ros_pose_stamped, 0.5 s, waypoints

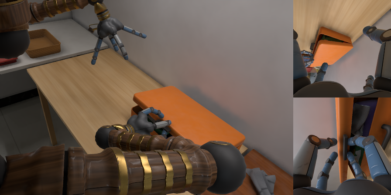R 588 168 170, 90 33 -30, -44 59 -68, 45, tips 0 -32 179, 32 0 179, 0 32 178, -33 0 179. L 499 569 317, 38 -18 -91, -5 98 -21, 150, tips 0 85 179, 146 0 158, 0 -85 179, -146 0 157. Base. Camera 248 -458 850, 30 73 -61, 94 -32 8
right_pose: {position: {x: 0.5879, y: 0.1677, z: 0.1697}, orientation: {x: -0.434, y: 0.678, z: -0.129, w: 0.579}}
right_gripper: {position: 0.0449}
right_thumb: {thumb_x: 0.0000, thumb_y: -0.0323, thumb_z: 0.1790}
right_index: {index_x: 0.0325, index_y: -0.0003, index_z: 0.1791}
right_middle: {middle_x: 0.0000, middle_y: 0.0322, middle_z: 0.1784}
right_ring: {ring_x: -0.0326, ring_y: -0.0003, ring_z: 0.1793}
left_pose: {position: {x: 0.4985, y: 0.5689, z: 0.3174}, orientation: {x: -0.045, y: 0.975, z: -0.101, w: 0.191}}
left_gripper: {position: 0.1501}
left_thumb: {thumb_x: 0.0000, thumb_y: 0.0850, thumb_z: 0.1792}
left_index: {index_x: 0.1460, index_y: 0.0000, index_z: 0.1576}
left_middle: {middle_x: 0.0000, middle_y: -0.0846, middle_z: 0.1792}
left_ring: {ring_x: -0.1463, ring_y: 0.0001, ring_z: 0.1574}
base: {forward: 0.0000, left: 0.0000, turn_left: 0.000}

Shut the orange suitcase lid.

right_pose: {position: {x: 0.5811, y: 0.1648, z: 0.1345}, orientation: {x: -0.421, y: 0.658, z: -0.137, w: 0.609}}
right_gripper: {position: 0.0447}
right_thumb: {thumb_x: 0.0000, thumb_y: -0.0316, thumb_z: 0.1785}
right_index: {index_x: 0.0320, index_y: -0.0006, index_z: 0.1789}
right_middle: {middle_x: -0.0007, middle_y: 0.0314, middle_z: 0.1781}
right_ring: {ring_x: -0.0329, ring_y: -0.0002, ring_z: 0.1796}
left_pose: {position: {x: 0.4986, y: 0.5691, z: 0.3170}, orientation: {x: -0.045, y: 0.975, z: -0.102, w: 0.192}}
left_gripper: {position: 0.1499}
left_thumb: {thumb_x: 0.0000, thumb_y: 0.0852, thumb_z: 0.1791}
left_index: {index_x: 0.1458, index_y: 0.0000, index_z: 0.1577}
left_middle: {middle_x: 0.0000, middle_y: -0.0845, middle_z: 0.1792}
left_ring: {ring_x: -0.1455, ring_y: 0.0001, ring_z: 0.1572}
base: {forward: 0.0000, left: 0.0002, turn_left: 0.000}
